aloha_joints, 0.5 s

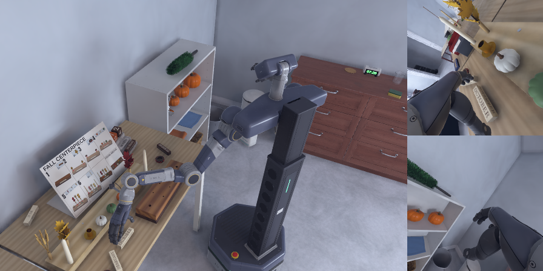R joints 46 31 -15 120 28 -71 -4, 526 -374 305, 66 -6 -75, 73 -16 66, 70, tips 15 4 125, 24 89 125, 6 90 125, -10 40 66, -21 39 60. L joints 86 53 -9 47 -26 -75 31, 70 816 53, -26 -8 -96, 39 -92 -2, 96, tips 15 19 119, 21 -113 120, 4 -114 122, -13 -114 117, -28 -108 100. Torso joints 545. Base. Camera -832 1118 1355, 61 -49 -63, -59 -81 6
[1.493, 0.917, -0.155, 0.822, -0.452, -1.301, 0.541, 1.00, 0.015, 0.019, 0.119, 0.021, -0.113, 0.120, 0.004, -0.114, 0.122, -0.013, -0.114, 0.117, -0.028, -0.108, 0.100, 0.810, 0.540, -0.254, 2.086, 0.487, -1.241, -0.062, 0.73, 0.015, 0.004, 0.125, 0.024, 0.089, 0.125, 0.006, 0.090, 0.125, -0.010, 0.040, 0.066, -0.021, 0.039, 0.060, 0.545, 0.000, 0.000, 0.000]

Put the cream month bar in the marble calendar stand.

[1.494, 0.893, -0.156, 0.790, -0.463, -1.251, 0.569, 1.00, 0.015, 0.020, 0.119, 0.021, -0.113, 0.121, 0.004, -0.114, 0.121, -0.013, -0.114, 0.117, -0.029, -0.110, 0.098, 0.810, 0.540, -0.254, 2.087, 0.487, -1.241, -0.062, 0.73, 0.015, 0.004, 0.125, 0.024, 0.090, 0.125, 0.006, 0.090, 0.125, -0.010, 0.040, 0.066, -0.021, 0.039, 0.059, 0.545, 0.000, 0.000, 0.000]
